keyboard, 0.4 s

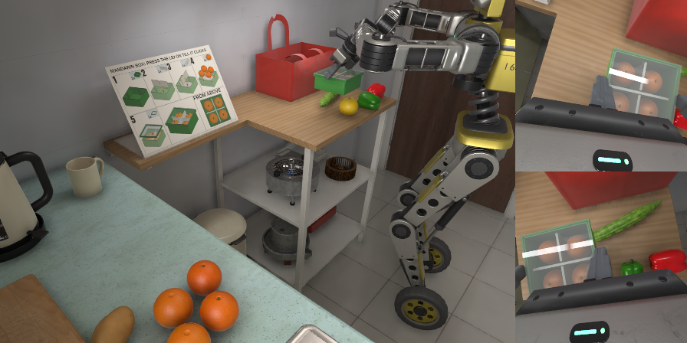R 364 418 1502, -42 82 39, 66 -2 75, 0. L 263 417 1383, -46 82 34, 63 3 78, 0. Base. Camera 632, 0 51 86, 100 0 0

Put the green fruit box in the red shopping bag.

R> a1 r1 s1 B 20 -1 -5.3
